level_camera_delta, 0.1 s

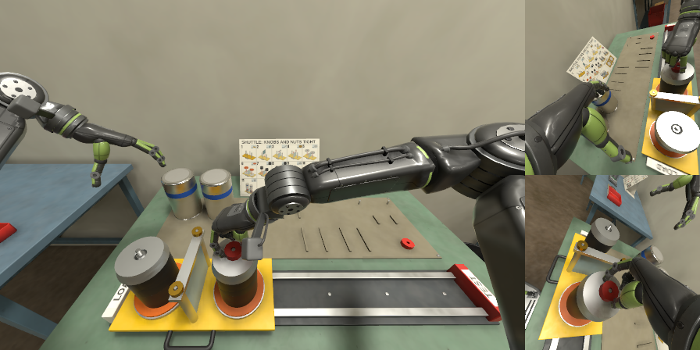R -68 373 239, -2 100 0, -94 -1 34, 12, tips -5 28 124, 34 65 125, 7 45 70, -10 42 62, -21 41 55. L -330 252 369, 15 97 -19, -77 -1 -64, 96, tips 15 24 116, 21 -118 116, 4 -119 118, -13 -119 114, -28 -116 94. Base. Head 0 34. Camera 622, 0 57 82, 100 0 0

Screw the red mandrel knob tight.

R500500500500500500488t513511500i492487497m500500499r500500499l500500500 L500500500t500499500m500499499r500500500l500500500 B500500500 E501500
